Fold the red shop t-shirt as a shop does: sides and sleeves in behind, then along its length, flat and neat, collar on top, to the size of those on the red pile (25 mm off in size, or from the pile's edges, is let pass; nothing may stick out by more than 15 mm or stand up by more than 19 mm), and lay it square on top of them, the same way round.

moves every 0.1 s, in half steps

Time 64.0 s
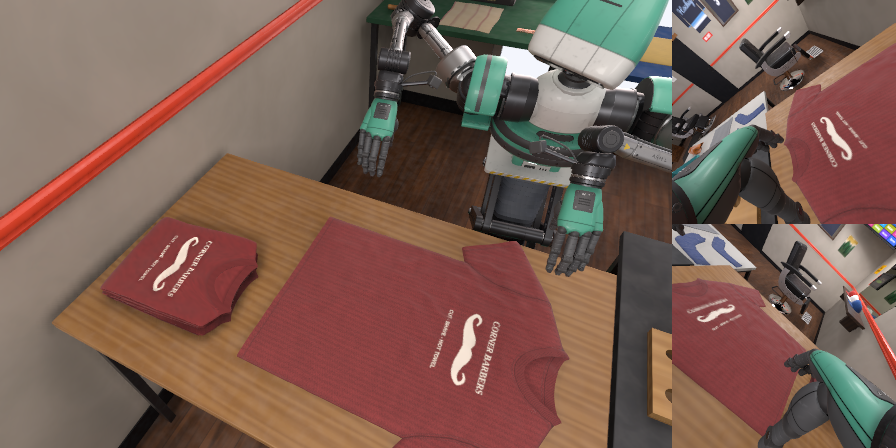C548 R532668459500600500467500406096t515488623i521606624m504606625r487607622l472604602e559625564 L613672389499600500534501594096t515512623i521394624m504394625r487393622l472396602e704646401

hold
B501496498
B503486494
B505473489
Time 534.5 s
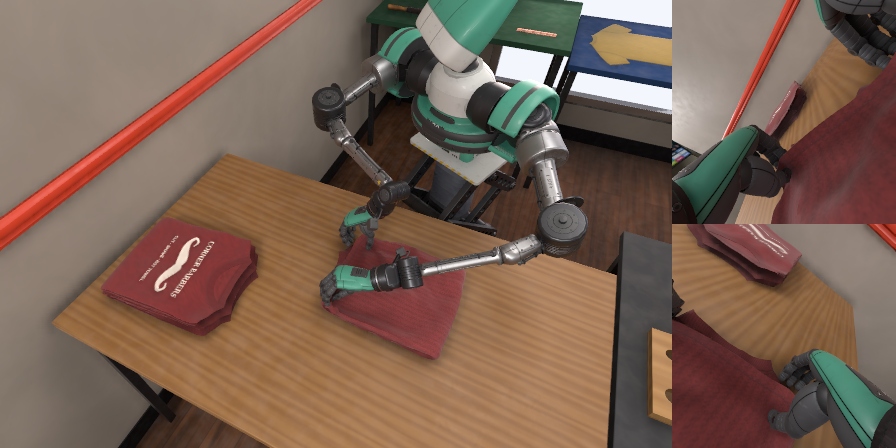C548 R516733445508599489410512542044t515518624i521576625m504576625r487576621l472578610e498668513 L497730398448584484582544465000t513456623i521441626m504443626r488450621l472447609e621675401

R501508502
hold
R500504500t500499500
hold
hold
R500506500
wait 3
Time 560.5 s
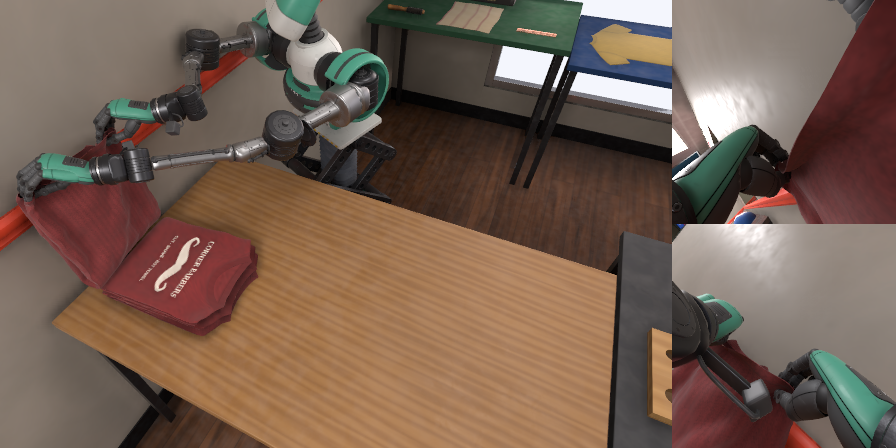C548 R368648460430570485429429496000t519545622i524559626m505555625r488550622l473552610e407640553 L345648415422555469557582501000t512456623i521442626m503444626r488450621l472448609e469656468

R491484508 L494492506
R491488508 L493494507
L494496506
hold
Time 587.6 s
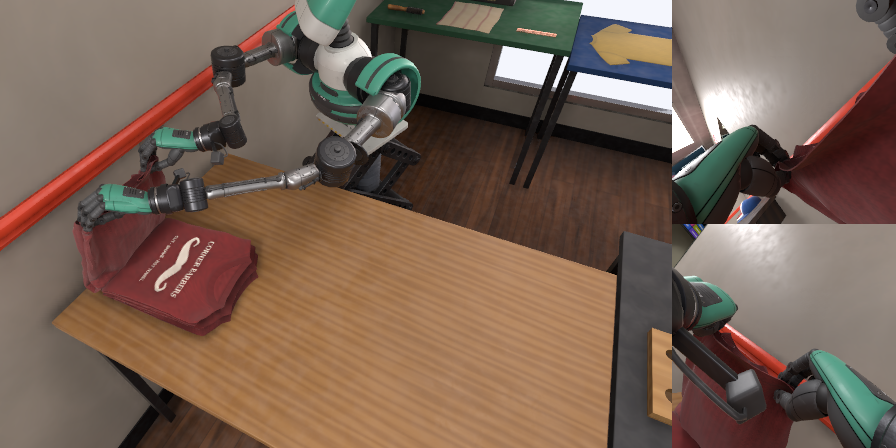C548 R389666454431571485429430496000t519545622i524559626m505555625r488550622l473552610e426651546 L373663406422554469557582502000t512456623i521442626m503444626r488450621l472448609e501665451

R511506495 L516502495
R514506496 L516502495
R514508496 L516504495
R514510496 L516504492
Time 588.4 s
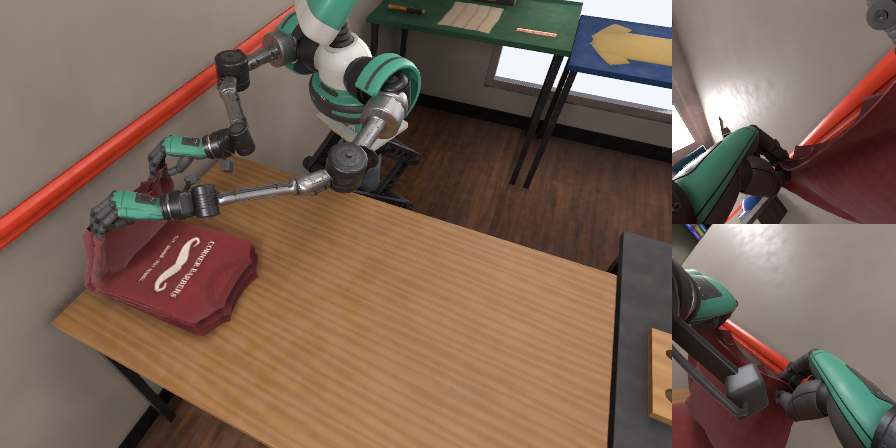C548 R394670451431571485429430496000t519545622i524559626m505555625r488550622l473552610e428653544 L379665404422554469557582502000t512456623i521442626m503444626r488450621l472448609e508666448

R512510497 L514508493
R511510495500500500500 L512510497
R511510495 L514512496
R509510496 L513510494
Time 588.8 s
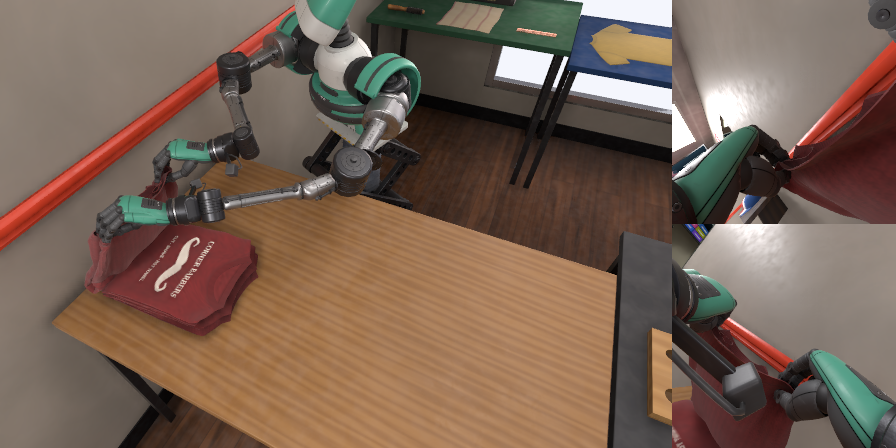C548 R396672450431571485429430496000t519545622i524559626m505555625r488550622l473552610e430654542 L382668402422554469557582502000t512456623i521442626m503444626r488450621l472448609e510669447

R509510496 L512510497
R508508497 L509510499
R508508497 L508508497
R506506498 L508508497
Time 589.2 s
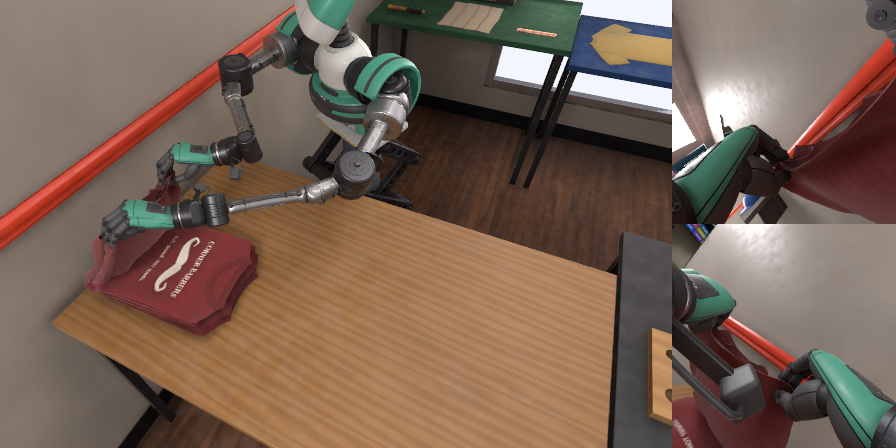C548 R398674450431570485429430496000t519545622i524559626m505555625r488550622l473552610e431655542 L383670402422554469557582501000t512456623i521442626m503444626r488450621l472448609e512671446

R506506498 L508506497
hold
hold
hold
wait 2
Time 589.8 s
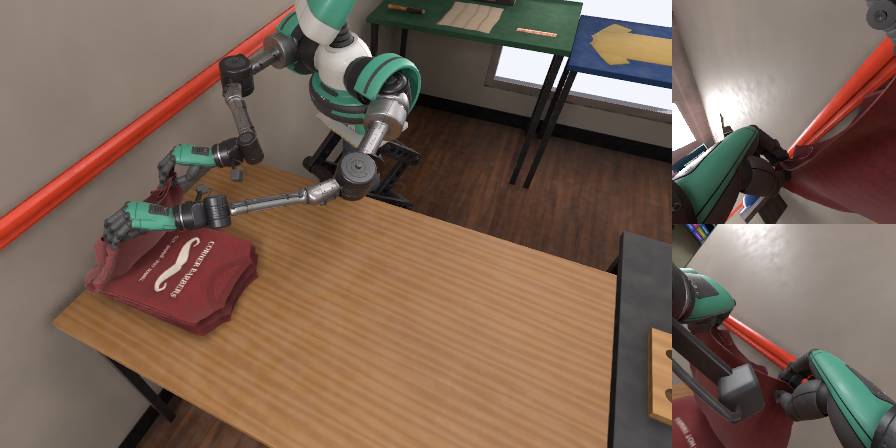C548 R398675449431570485429430496000t519545622i524559626m505555625r488550622l473552610e431656541 L384671401422554469557582501000t512456623i521442626m503444626r488450621l472448609e513672446

R504502499 L504502499
R507504500 L506504498
R511504498 L509504496
R509504496 L511504498
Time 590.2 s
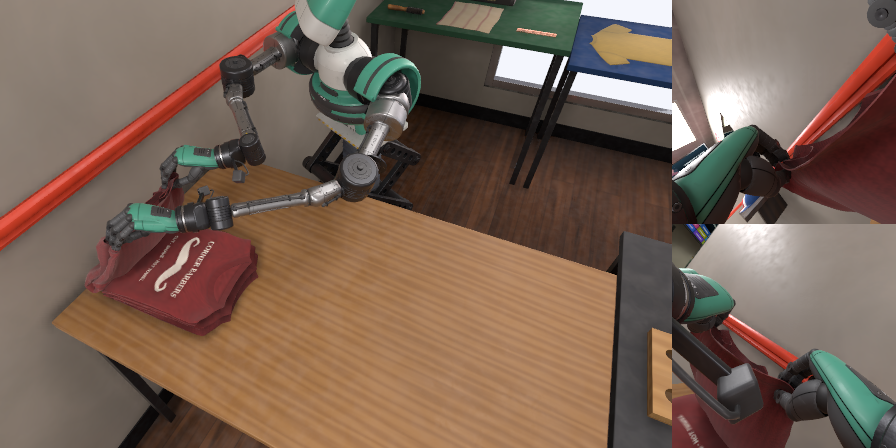C548 R400676449431571485429430496000t519545622i524559626m505555625r488550622l473552610e432656541 L385672401422554469557582502000t512456623i521442626m503444626r488450621l472448609e514673446

R511506495 L512504497
R512506497 L512506497
R512506497 L513508494
R514508496 L513508494
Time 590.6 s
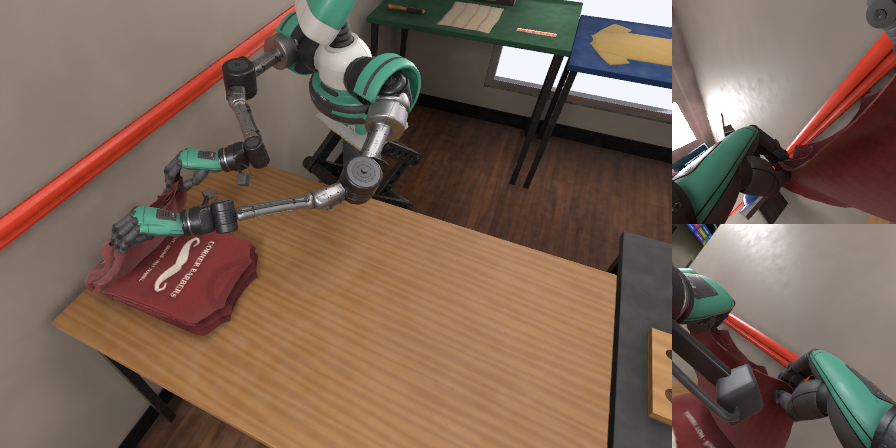C548 R402677448431571485429430496000t519545622i524559626m505555625r488550622l473552610e434657540 L388673400422554469557582501000t512456623i521442626m503444626r488450621l472448609e516675446

R516508495 L514506496
R516508495 L516508495
R514508496 L516508495
R514508496 L516508495
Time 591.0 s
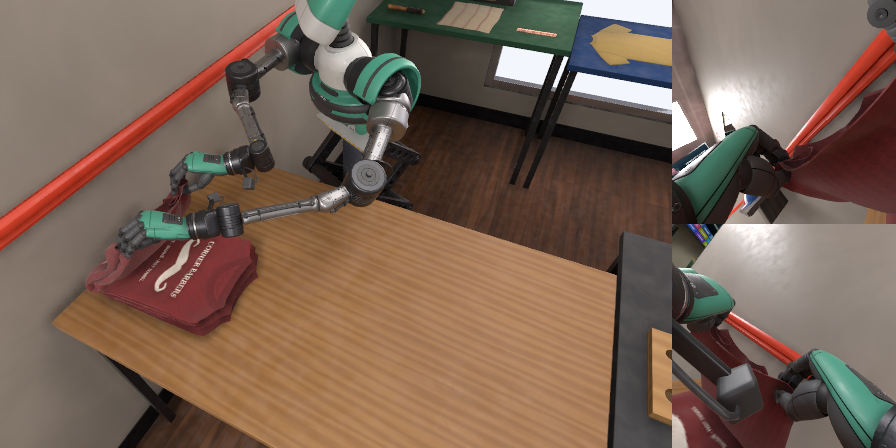C548 R405679447431570485429430496000t519545622i524559626m505555625r488550622l473552610e436658538 L391675399422554469557582501000t512456623i521442626m503444626r488450621l472448609e519677445

R514508496 L514506496
R514508496e509516496 L514506496
R514508496e509518496 L514508496
R512508497e509516496 L514508496
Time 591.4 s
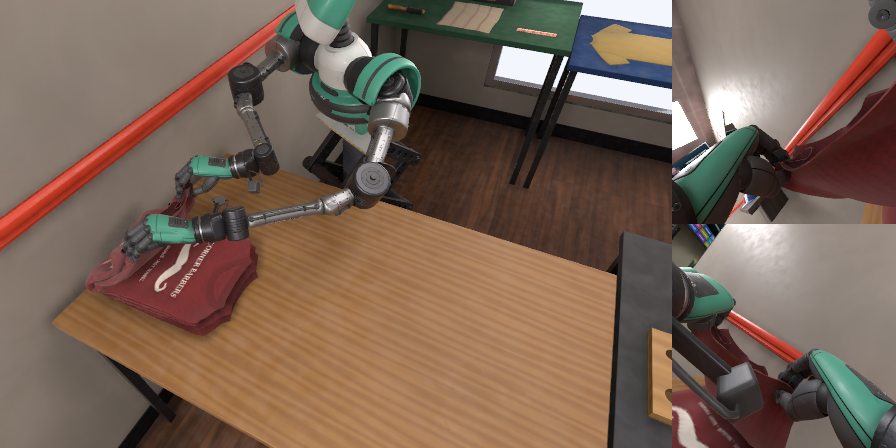C548 R408681446431571485429430496000t519545622i524559626m505555625r488550622l473552610e438661537 L394677398422554469557582501000t512456623i521442626m503444626r488450621l472448609e521679445

R512506497 L511506495
R511506498 L509504496
R509504496 L509504499
R508502497 L509504499
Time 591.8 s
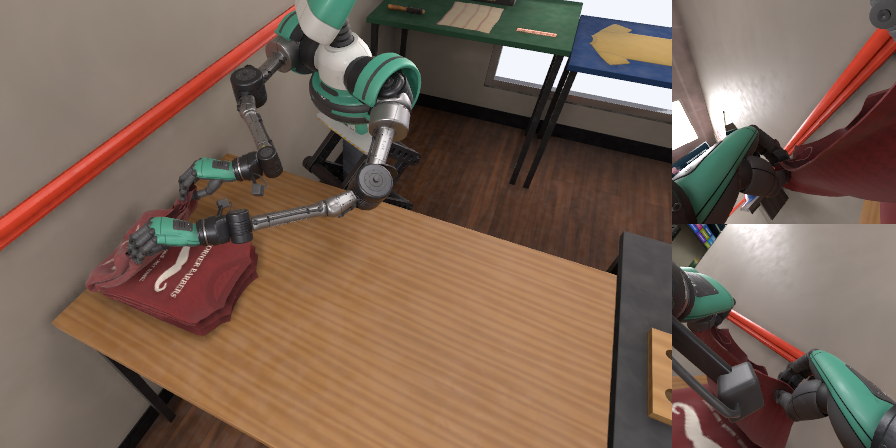C548 R410683445431570485429430496000t519545622i524559626m505555625r488550622l473552610e440663536 L396678397422554469557582501000t512456623i521442626m503444626r488450621l472448609e523681445

L506502498
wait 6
R501500502
hold
L503498501
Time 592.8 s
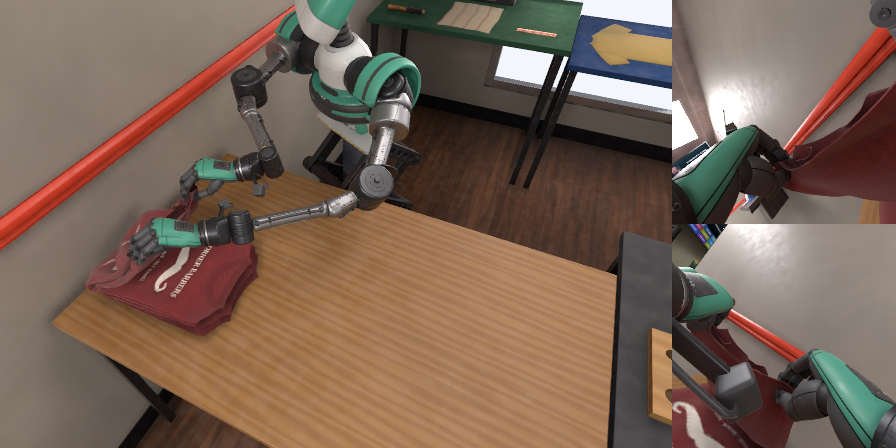C548 R410683445431570485429430496000t519545622i524559626m505555625r488550622l473552610e440663536 L396679397422554469557582501000t512456623i521442626m503444626r488450621l472448609e523681445

R502498499 L504496499
R503498498 L506494498
L506492498
R503500498 L509494499
